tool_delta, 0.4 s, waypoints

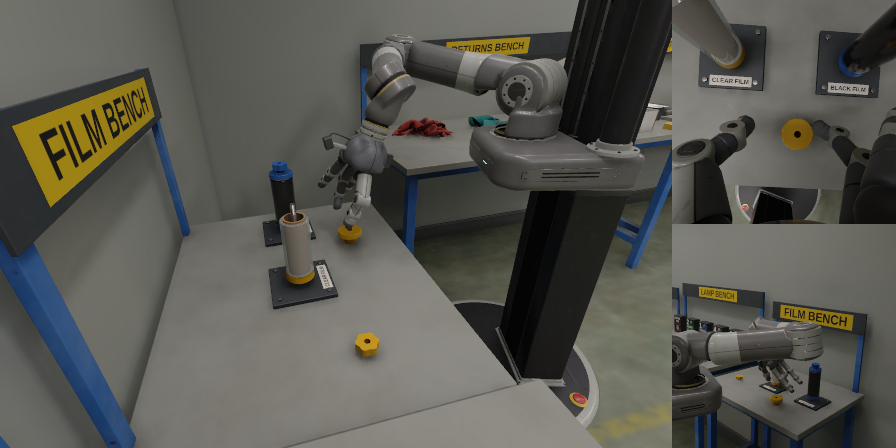R 1 356 741, -38 92 -10, -25 0 97, 75, tips 0 -50 176, 30 124 158, 0 48 178, -30 124 158. Base. Camera 462, -2 47 88, 100 5 0

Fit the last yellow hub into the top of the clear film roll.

R460529533499499501501t500500500i500501500r500501500 B500500500
